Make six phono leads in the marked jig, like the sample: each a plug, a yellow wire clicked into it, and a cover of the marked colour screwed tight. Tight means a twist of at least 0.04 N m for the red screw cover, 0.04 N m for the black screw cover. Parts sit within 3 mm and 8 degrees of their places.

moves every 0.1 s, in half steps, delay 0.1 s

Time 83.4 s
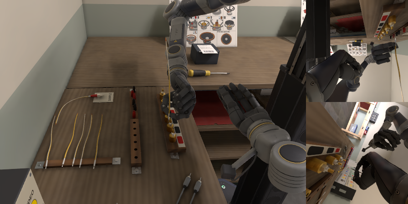C534 R516598374441532426578500437000t518539606i519552608m506545563r490543557l478542551e529558502 L548575372454454576461434436000t514459623i522449626m504450625r488449622l473447609e639566315

R519522494502494500500m500499503
R512512497t500502499m500499503r500499502l500499502
R504504500r500499502
Lt501497500
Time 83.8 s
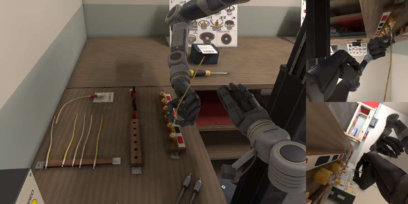C534 R520602373443531424580501441000t518538606i520552608m506544567r490542559l478540554e531562501 L548575372454454576461434436000t514459623i522449626m504450625r488449622l473447609e639566315

hold
hold
Lt501497499
hold
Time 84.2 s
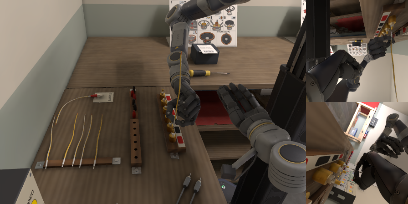C534 R520602373443531424580501440000t518538606i520552608m506544567r490541560l478540554e531562501 L548575372454454576461434436000t515459624i522449626m504450625r488449622l473447609e639566315

hold
hold
hold
hold
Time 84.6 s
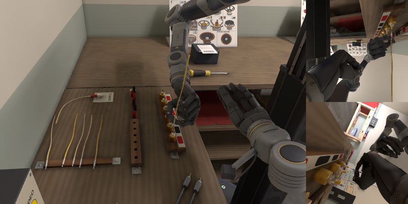C534 R520602373443531424580501440000t518538606i520552608m506544567r490541560l478540554e531562501 L548575372454454576461434436000t515459624i522449626m504450625r488449622l473447609e639566315

hold
hold
hold
hold
